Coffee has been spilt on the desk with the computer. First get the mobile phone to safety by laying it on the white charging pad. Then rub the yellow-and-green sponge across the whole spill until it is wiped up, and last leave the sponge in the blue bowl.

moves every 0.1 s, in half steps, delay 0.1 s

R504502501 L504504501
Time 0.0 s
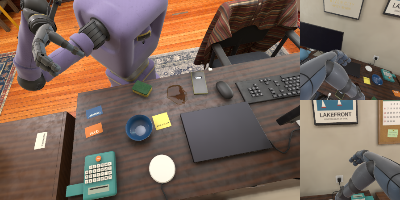C560 R435571321569558457476461411083t517489604i526592607m507592607e370615343 L537567410440564451433494574083t517511604i526408607m507408607e568602490

hold
R504502501e496512502 L504504501
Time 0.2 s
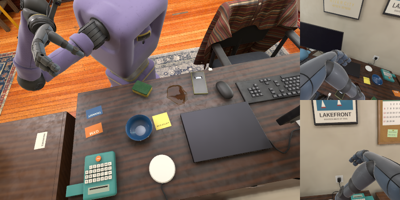C560 R435571321569558457476461411083t517489604i526592607m507592607e369615343 L537567410441564451433495574083t517511604i526408607m507408607e568602490

Re501514496
R504500501
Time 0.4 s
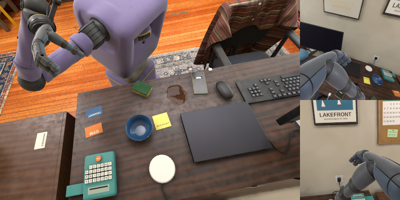C560 R435571321569558457476461411083t517489604i526592607m507592607e371615342 L537567410441564451433495574083t517511604i526408607m507408607e568602490

Re497512500
hold
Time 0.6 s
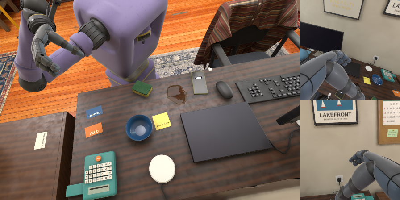C560 R435571321569558457476461411083t517489604i526592607m507592607e371615341 L537567410441564451433495574083t517511604i526408607m507408607e568602490

Re501516498 Le495490488
hold
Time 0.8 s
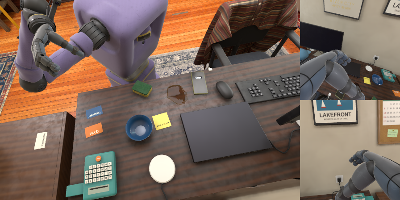C560 R435571321569558457477461411083t517489604i526592607m507592607e372616341 L537567410441564451433495574083t517511604i526408607m507408607e568602490

Re501516498 Le495490488
hold
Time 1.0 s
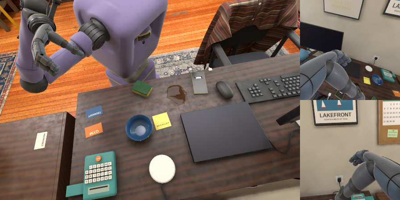C560 R435571321569558457476461411083t517489604i526592607m507592607e372616340 L537567410441564451433495574083t517511604i526408607m507408607e568602490

Re504516498 Le495488488
R506502502
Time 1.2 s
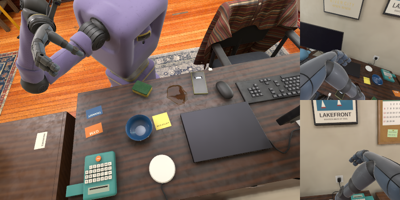C560 R435571321569558457476461411083t517489604i526592607m507592607e373616340 L537567410441564451433495574083t517511604i526408607m507408607e568602490

Re505516497 Le495488488
hold
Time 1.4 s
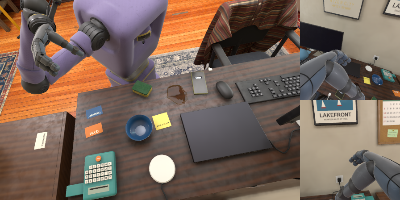C560 R435571321569558457476461411083t517489604i526592607m507592607e374616339 L537567410441564451433495574083t517511604i526408607m507408607e568602490

Re507518498
hold
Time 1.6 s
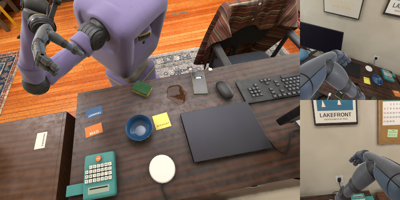C560 R435571321569558457476461411083t517489604i526592607m507592607e375616339 L537567410441564451433495574083t517511604i526408607m507408607e568602490

Re507516495 Le495488488
hold
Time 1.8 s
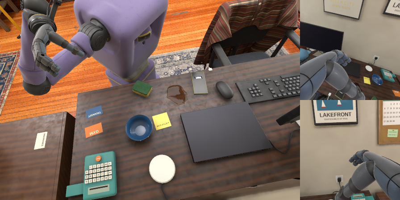C560 R435571321569558457476461411083t517489604i526592607m507592607e375617338 L537567410441564451433494574083t517511604i526408607m507408607e568602490

Re510518495 Le495490488
hold
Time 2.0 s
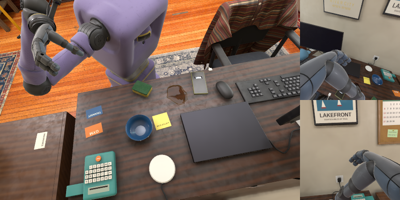C560 R435571321569558457476461411083t517489604i526592607m507592607e376617338 L537567410441564451433495574083t517511604i526408607m507408607e568602490

Re510516495
Re515518492
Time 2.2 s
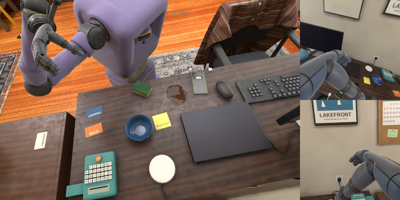C560 R435571321569558457476461411083t517489604i526592607m507592607e377617337 L537567410441564451433495574083t517511604i526408607m507408607e568602490

hold
Re516520490
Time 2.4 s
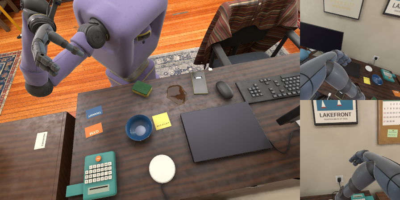C560 R435571321569558457476461411083t517489604i526592607m507592607e378618337 L537567410441564451433495574083t517511604i526408607m507408607e568602490

R508504499499500502500
R518516497498496506500
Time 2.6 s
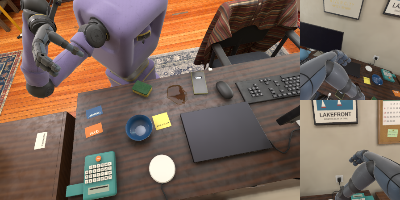C560 R436572321569558457477461411083t517489604i526592607m507592607e379618336 L537567410441564451433495574083t517511604i526408607m507408607e568602490

R529534488497492510500e529550488
R537544466495488512500e536570489
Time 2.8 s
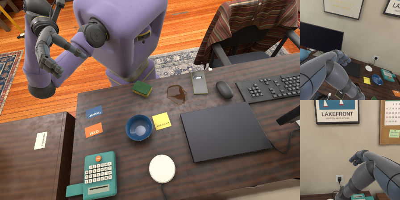C560 R437574320568559457479460411083t517489604i526592607m507592607e380619336 L537567410441564451433495574083t517511604i526408607m507408607e568602490

R544548446494486513500e534580495
R546550431494486513500e527578502
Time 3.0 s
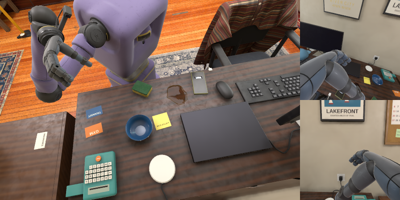C560 R441579315567562460486457411083t517489604i526592607m507592607e383625334 L537567410441564451433494574083t517511604i526408607m507408607e568602490

R551550425494486513500e520566507
R563552436494486513500
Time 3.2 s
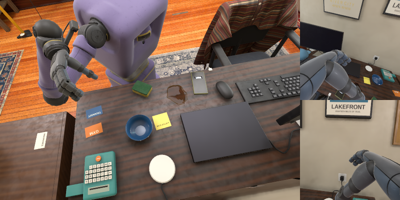C560 R447586305566565462495454411083t517489604i526592607m507592607e387635335 L537567410441564451433495574083t517511604i526408607m507408607e568602490

R574554453493484515500
R583556477491482516500
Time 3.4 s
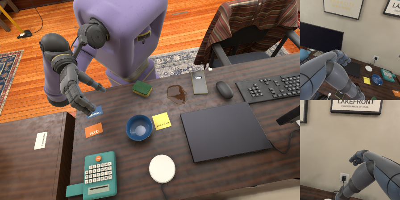C560 R453590300565567464500453412083t517489604i526592607m507592607e387637335 L537567410441564451433495574083t517511604i526408607m507408607e568602490

R590556496491482516500
R594552510490482518500
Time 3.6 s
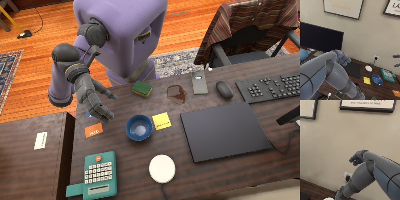C560 R464598298562571467512449415083t517489604i526592607m507592607e388638335 L537567410441564451433495574083t517511604i526408607m507408607e568602490

R594550520492482519500
R587544524494482516500
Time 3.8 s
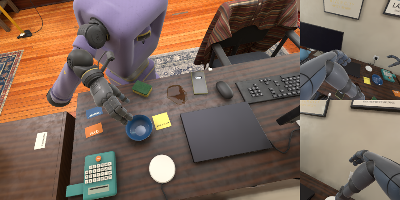C560 R474604300558575468522448417083t517489604i526592607m507592607e387633334 L537567410441564451433495574083t517511604i526408607m507408607e568602490

R580540526494484513500e527494487
R581540532493484515500e554524483
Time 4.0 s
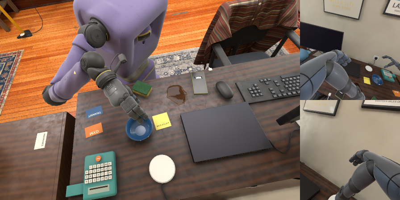C560 R482608302556577470529447420083t517489604i526592607m507592607e390631332 L537567410441564451433495574083t517511604i526408607m507408607e568602490

R588544539493482518500
R589544544493482518500
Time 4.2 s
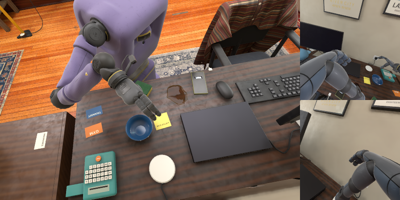C560 R491613307553580471538447424083t517489604i526592607m507592607e400635330 L537567410441564451433494574083t517511604i526408607m507408607e568602490

R588544551492480519500
R584544556492480519500
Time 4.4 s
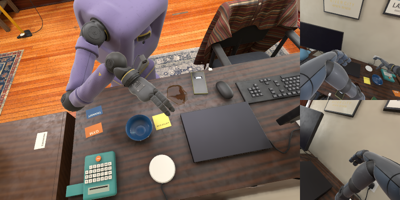C560 R500617312549583472547448429083t517489604i526592607m507592607e410639329 L537567410441564451433495574083t517511604i526408607m507408607e568602490

R580542560492480519500
R575540567490480521500
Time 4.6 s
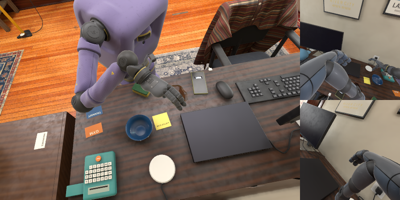C560 R509622319545585473556450435083t517489604i526592607m507592607e419641329 L537567410441564451433495574083t517511604i526408607m507408607e568602490

R572538572490480521500
R568538577492478522500
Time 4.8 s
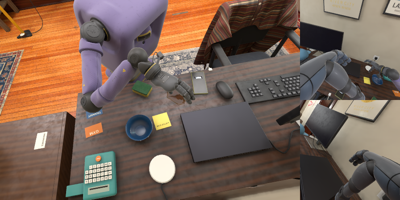C560 R517626326540588473565452441083t517489604i526592607m507592607e428643330 L537567410441564451433495574083t517511604i526408607m507408607e568602490

R563536580492478522500e559498511
R556536582490478523500e552484507
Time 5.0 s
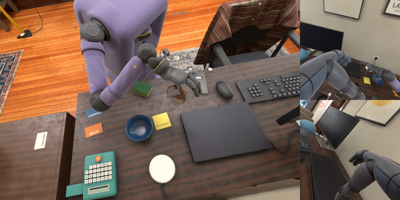C560 R524630335535590473574456448083t517489604i526592607m507592607e436643331 L537567410441564451433495574083t517511604i526408607m507408607e568602490

R551536585490476523500e550486509
R543538585490476523500
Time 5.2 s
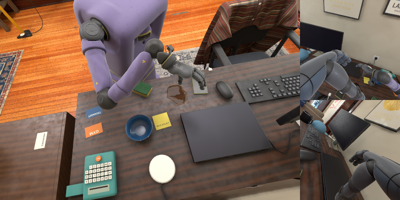C560 R529634344529592473582462457083t517489604i526592607m507592607e443641333 L537567410441564451433495574083t517511604i526408607m507408607e568602490

R536538584489474525500
R532538580489474525500
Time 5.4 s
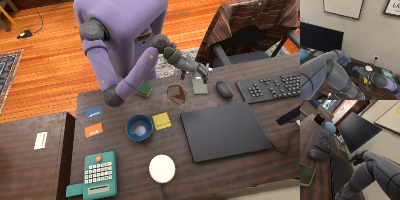C560 R533638354523593471589468467083t517489604i526592607m507592607e450641336 L537567410441564451433495574083t517511604i526408607m507408607e568602490

R530538573489476525500
R534540568489476525500
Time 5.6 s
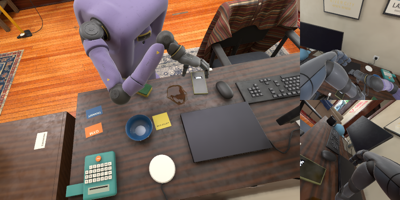C560 R535641360518594470593474474083t517489604i526592607m507592607e453641337 L537567410441564451433495574083t517511604i526408607m507408607e568602490

R539542562490476523500
R544556551492478522500
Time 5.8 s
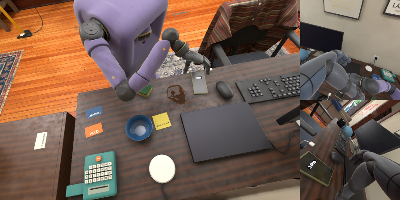C560 R540646369511594467598484486083t517489604i526592607m507592607e462641342 L537567410441564451433495574083t517511604i526408607m507408607e568602490

R547576537492480519500
R540584521493484515500
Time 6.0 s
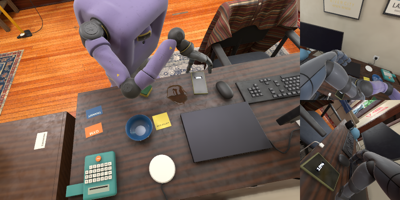C560 R544654373506593464599491494083t517489604i526592607m507592607e466643346 L537567410441564451433495574083t517511604i526408607m507408607e568602490

R526582506496490507500
R514566496499496504500
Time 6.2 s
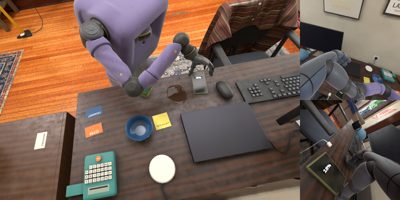C560 R547662374504593463600495498083t517489604i526592607m507592607e467646348 L537567410441564451433495574083t517511604i526408607m507408607e568602490

R505550494
R504530495
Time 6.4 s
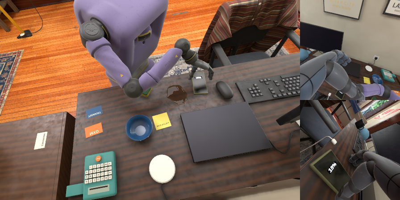C560 R548668373503593463600496499083t517489604i526592607m507592607e465648348 L537567410441564451433495574083t517511604i526408607m507408607e568602490

hold
R503504500
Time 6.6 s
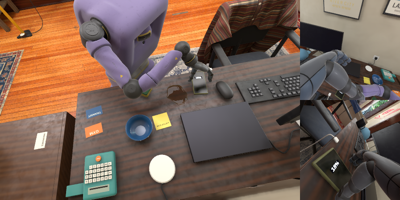C560 R548669372503593463600496499083t517489604i526592607m507592607e465649348 L537567410441564451433495574083t517511604i526408607m507408607e568602490

hold
hold
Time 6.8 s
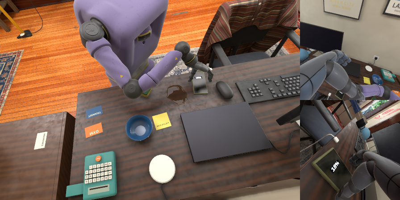C560 R548669373503593463600496499083t517489604i526592607m507592607e465649348 L537567410441564451433495574083t517511604i526408607m507408607e568602490

hold
R504504501
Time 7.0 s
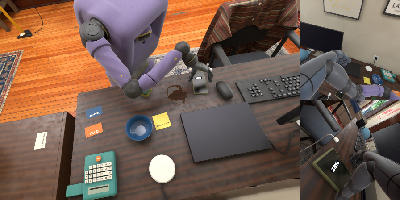C560 R548669373503593463600496499083t517489604i526592607m507592607e465649348 L537567410441564451433495574083t517511604i526408607m507408607e568602490

R504506501
R504506501
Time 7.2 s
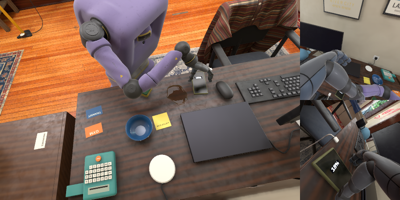C560 R548669373503593463600496499083t517489604i526592607m507592607e465649348 L537567410441564451433495574083t517511604i526408607m507408607e568602490

R504504501
hold
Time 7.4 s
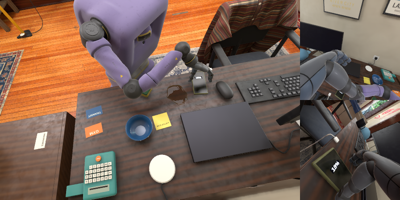C560 R548670373503593463600496499083t517489604i526592607m507592607e465649349 L537567410441564451433495574083t517511604i526408607m507408607e568602490

hold
hold
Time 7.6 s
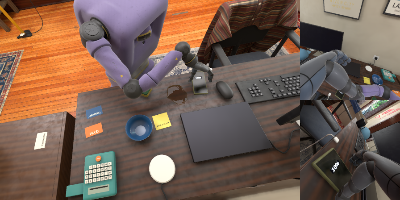C560 R548670373503593463600496499083t517489604i526592607m507592607e465649349 L537567410441564451433495574083t517511604i526408607m507408607e568602490

R503508503
R505512504
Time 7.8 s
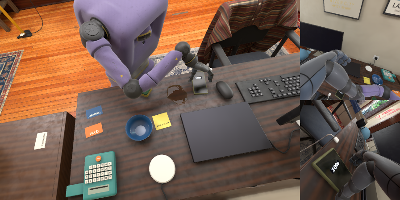C560 R548670373503593463600496499083t517489604i526592607m507592607e465649349 L537567410441564451433495574083t517511604i526408607m507408607e568602490

R506514505
R506512505
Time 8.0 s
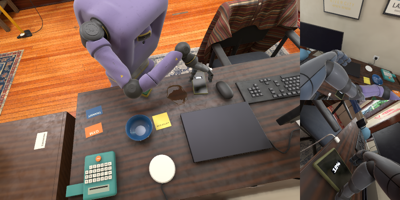C560 R549671373503593463600496499083t517489604i526592607m507592607e465650349 L537567410441564451433495574083t517511604i526408607m507408607e568602490

R505512504
R505512504500498500500
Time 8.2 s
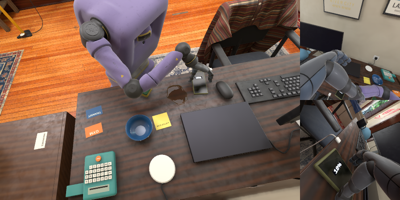C560 R549672374503593463600496499083t517489604i526592607m507592607e465650350 L537567410441564451433495574083t517511604i526408607m507408607e568602490

R503514503
R502514501500500500500
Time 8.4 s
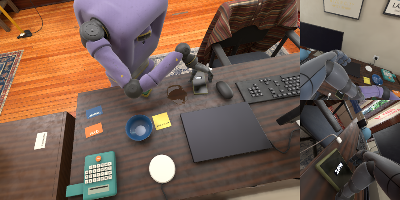C560 R549673374504593463600496500083t517489604i526592607m507592607e465651350 L537567410441564451433495574083t517511604i526408607m507408607e568602490

R503514500
R504514501
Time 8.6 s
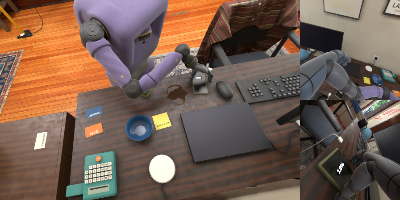C560 R549674374504593463600496499083t517489604i526592607m507592607e465651350 L537567410441564451433495574083t517511604i526408607m507408607e568602490

R503514500
R503514500
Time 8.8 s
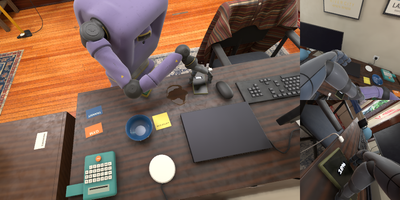C560 R549675374504593463600496499083t517489604i526592607m507592607e465652350 L537567410441564451433495574083t517511604i526408607m507408607e568602490

R503514500
R503504500500500500500
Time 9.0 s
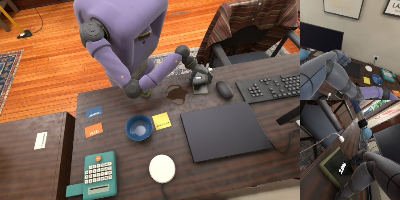C560 R549675374505593463600495499083t517489604i526592607m507592607e465652350 L537567410441564451433495574083t517511604i526408607m507408607e568602490

hold
hold
